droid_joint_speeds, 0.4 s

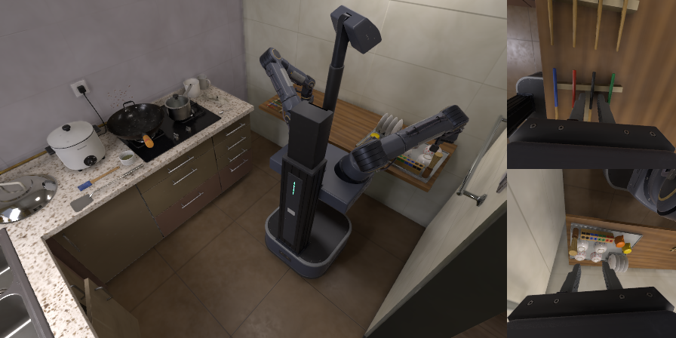R joints 2 -51 -20 119 -15 76 -41, 189 -371 1048, 53 13 -84, -24 97 0, 40. L joints 66 34 52 116 118 -53 113, 367 360 763, 0 0 -100, 100 0 0, 22. Torso joints 421. Base. Camera -914 -439 1782, 49 50 -72, 69 -73 -3

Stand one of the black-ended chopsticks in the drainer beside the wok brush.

[0.00, 0.00, 0.00, 0.00, 0.00, 0.00, 0.00, 0.64, -0.02, 0.00, -0.01, 0.01, -0.03, 0.01, 0.04, 1.00, 0.000, 0.000, 0.000, 0.000]
